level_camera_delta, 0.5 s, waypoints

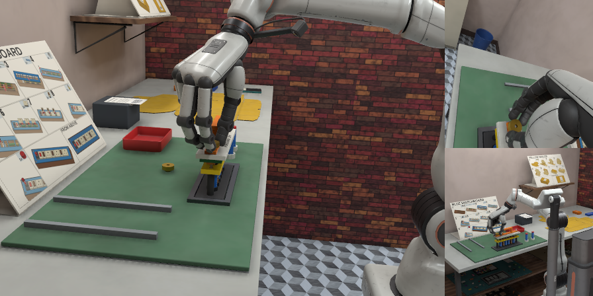R -8 237 801, 0 100 1, -66 0 -75, 19, tips 22 46 177, 34 85 178, 9 86 178, -14 60 80, -31 59 72. Base. Camera 368, 1 30 95, 100 -4 0

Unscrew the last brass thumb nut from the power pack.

R500501500500503499499t500500500i499500500m500499499r500500501l500500501
